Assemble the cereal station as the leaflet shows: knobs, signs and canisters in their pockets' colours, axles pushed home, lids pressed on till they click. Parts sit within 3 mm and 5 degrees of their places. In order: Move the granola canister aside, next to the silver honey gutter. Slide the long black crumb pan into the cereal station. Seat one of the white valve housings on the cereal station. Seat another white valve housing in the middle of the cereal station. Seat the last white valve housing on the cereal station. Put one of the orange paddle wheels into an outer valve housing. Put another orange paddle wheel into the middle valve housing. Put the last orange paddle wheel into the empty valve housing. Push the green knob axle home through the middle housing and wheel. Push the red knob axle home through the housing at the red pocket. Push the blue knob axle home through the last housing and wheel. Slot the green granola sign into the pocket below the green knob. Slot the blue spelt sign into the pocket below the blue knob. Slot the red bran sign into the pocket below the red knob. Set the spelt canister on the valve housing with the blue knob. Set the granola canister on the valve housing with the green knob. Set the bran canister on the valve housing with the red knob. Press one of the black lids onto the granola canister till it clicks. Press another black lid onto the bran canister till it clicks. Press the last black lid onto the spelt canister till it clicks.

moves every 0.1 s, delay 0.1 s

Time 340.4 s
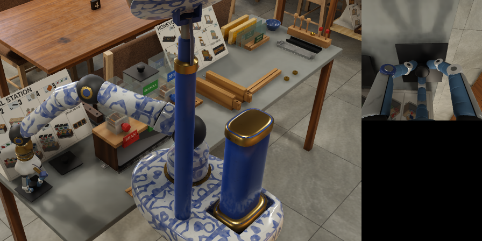C538 R366829561500600500406500466023t500481646i518510645m483510645e433718563

R504457502
R508448504
R513443507
R520441510
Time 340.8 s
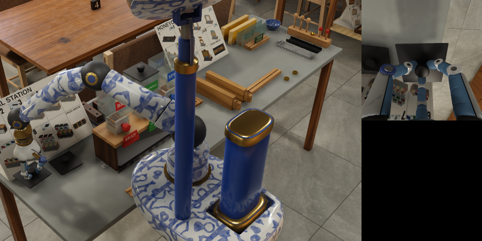C538 R369808563499600500406499466023t500481646i518510645m483510645e439703564

R526443513
R531444516
R534447517
R536448519
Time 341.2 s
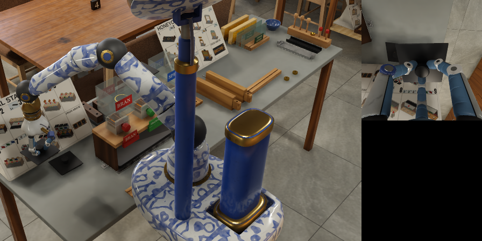C538 R381785570499600500406499466023t500481646i518510645m483510645e454684566

R536448520
R537449520500501498500
R538451521
R539453521
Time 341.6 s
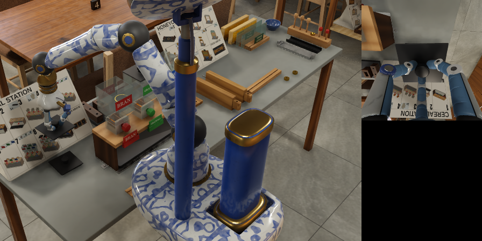C538 R396763578499600500406499466023t500481646i518510645m483510645e472671564

R540454522
R541456524m520488488
R543458525500501498500
R545461527500503498500
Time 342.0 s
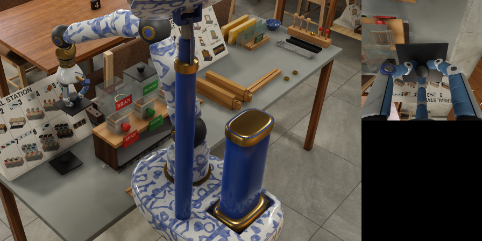C538 R413744589499600500406499467023t500481646i518510645m483510645e487663558

R547466529499504499500
R547474531499504499500
R545484531499503499500
R540494529
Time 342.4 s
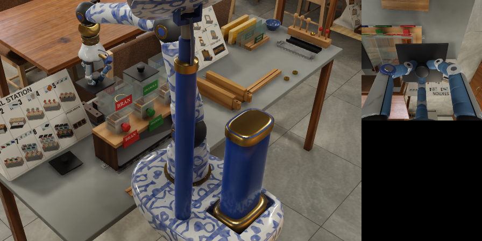C538 R432733602499600499404499472023t500481646i518510645m483510645e497659553

R533502525
R523508518
R513512510
R505511504
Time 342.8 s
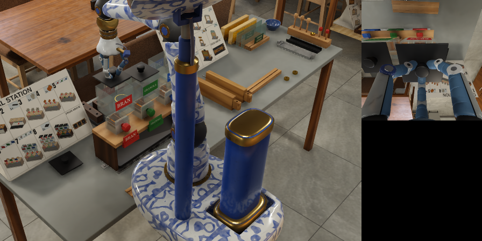C538 R442736610499600499404499472023t500481646i518510645m483510645e499659553

R502506501
hold
hold
hold
R499500500500501500500
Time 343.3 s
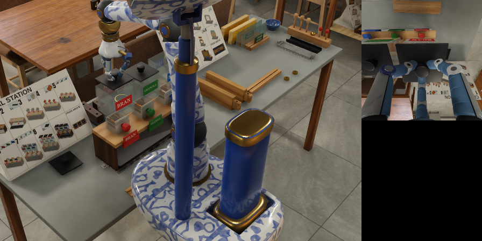C538 R443738610500600499404500472023t500481646i518510645m483510645e499659553

R499502501
R499504502
R498504502501501499500
R498504502
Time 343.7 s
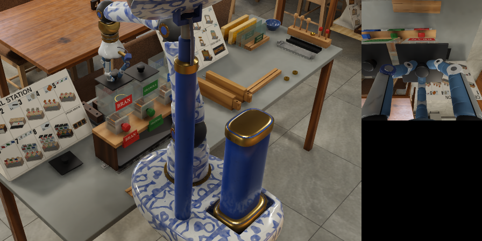C538 R442739611500600500404500473023t500481646i518510645m483510645e499659554

R498504502501501500500
R500504502
R500504501
R500505500
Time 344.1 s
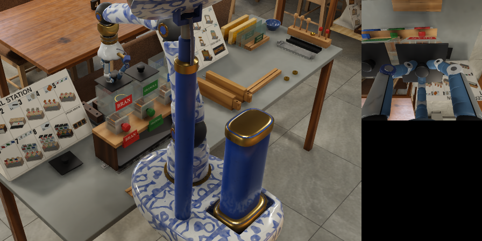C538 R441741611500600501403501474023t500481646i518510645m483510645e498659555

R500505500
R500505500
R500505500
R500505500
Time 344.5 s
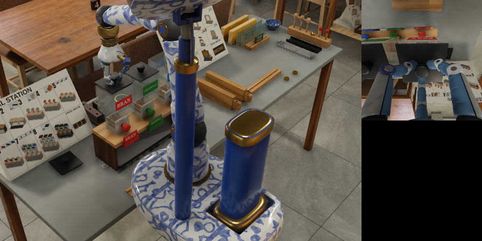C538 R441743611500600501403501474023t500481646i518510645m483510645e498660556

R500505500
R500505500
R500505500
R500505500
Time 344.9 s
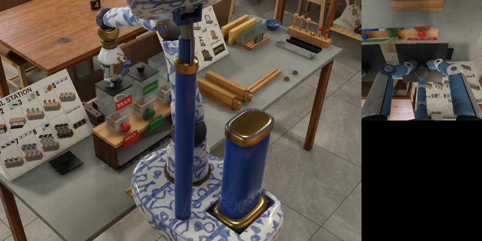C538 R441746611501600501403501474023t500481646i518510645m483510645e497660556

R500505500
R500505500
R500507500
R500508500i479487487m520487488
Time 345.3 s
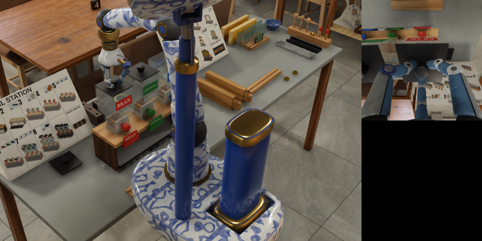C538 R442747611500600501403501474023t500481645i517510645m483510645e497660556

Ri479488488m522487487
Rt500518491i478487487m523487486
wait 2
R500505499t500509496i488493495m512493494
R500503499t500500501i499500500m501500500
R500501500t500499500i501500500m499500500
R500500500t500498500i501501500m499501500
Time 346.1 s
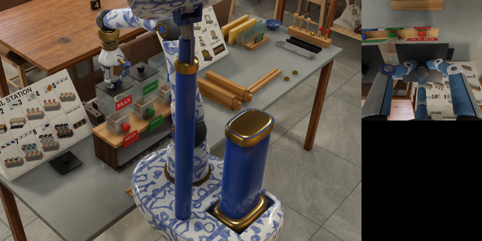C538 R442746611500600501403501474026t500480646i519511645m482511646e497660556

R500499500t500498500i501501500m499501500
R500497499t500498500i502501500m498501500
R500495499t500493500i506503500m494504500
R500494500i506503501m493504500
Rm495503500
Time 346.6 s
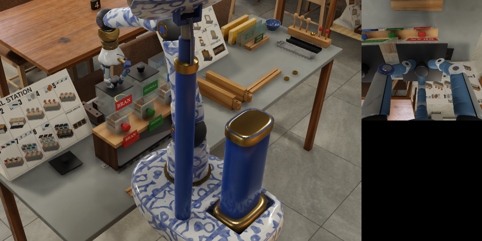C538 R442745611500600501403501474035t500475646i522513645m478513646e498660556

R500499500m498501501
Rt500499501
hold
R500498500t500499500
R500490500t500499500
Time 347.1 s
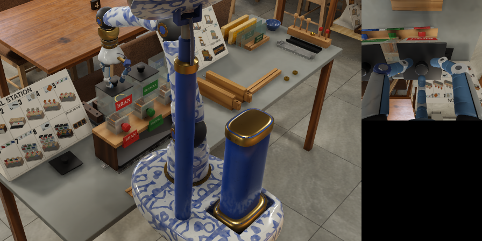C538 R441744611500600501403501474043t500471647i525514646m475515647e498660556

R498482500m499500500
R490482501
R478487501
R463492500500499500500e486508522
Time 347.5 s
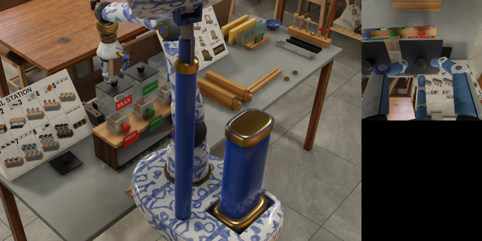C538 R439738611500600501403501474043t500470647i525514646m474515647e496660557

R451498498500496500500e478513528
R445509495500487500500
R441522491500477500500
R445534488500471501500
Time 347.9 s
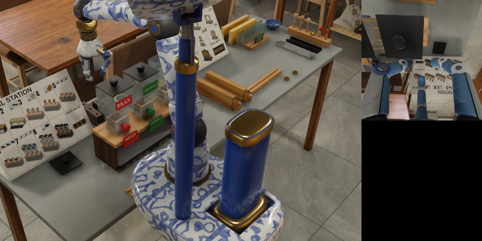C538 R418739609501600500408501462044t500470647i525514646m474515647e484667569

R452542487500468501500
R458549485500464501500
R464554485500463501500
R471559486500462501500
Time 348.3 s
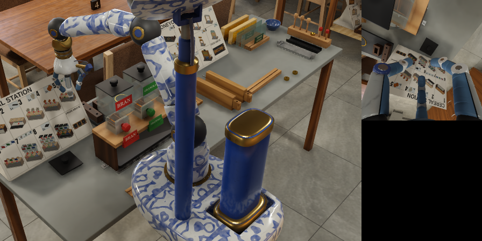C538 R398758603501600500436501423044t500470647i525514646m474515647e471678577

R477560489500462501500
R483563492500463501500
R487564495500465501500
R492564496500468501500
